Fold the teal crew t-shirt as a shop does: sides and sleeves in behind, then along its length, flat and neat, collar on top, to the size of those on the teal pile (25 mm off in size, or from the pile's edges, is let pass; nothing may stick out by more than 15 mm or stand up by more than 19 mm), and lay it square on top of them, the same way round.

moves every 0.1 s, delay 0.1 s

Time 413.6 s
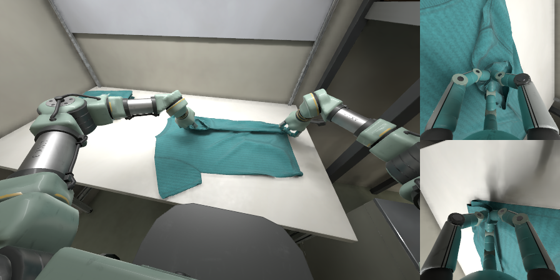C544 R599615384509590543433537436002t500490643i507503642m492503642e617562292 L476613392510583555506444583002t500509644i507496643m492498643e410554326

R499502495 L499506492
R499501496 L499504494
hold
hold
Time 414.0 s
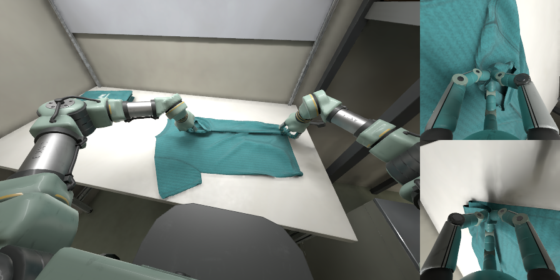C544 R598616383509590541433537435002t500490643i507503642m492503642e617562292 L476615391511584554507445584002t500509644i507496643m492498643e409555325

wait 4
L500498500
hold
L500498500
hold
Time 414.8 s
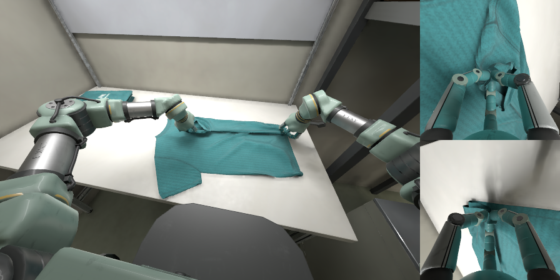C544 R598616383509590541433537435002t500490643i507503642m492503642e617562292 L476615391511584554507445584002t500509644i507496643m492498643e409555325

hold
R499501497496500501500 L500500499495500501500
R499502495493500502500 L500503499491500502500
R498503493490501503500 L500504499488500503500
R499503493490501503500i472486477m526486478 L499505498488500503500t500476483i471516474m529514475
